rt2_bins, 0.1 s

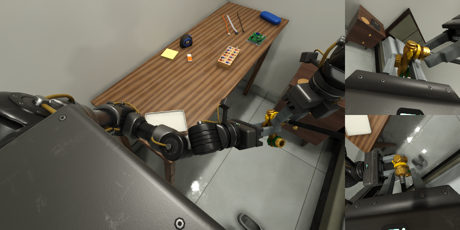R 493 -16 257, -7 14 -99, 81 -57 -14, 43. L 500 0 202, 80 -59 -13, -38 -66 64, 36. Camera 107 47 644, 46 36 -81, 62 -78 0

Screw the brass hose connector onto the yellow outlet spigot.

0 128 128 128 128 128 129 248 128 128 128 128 128 128 255
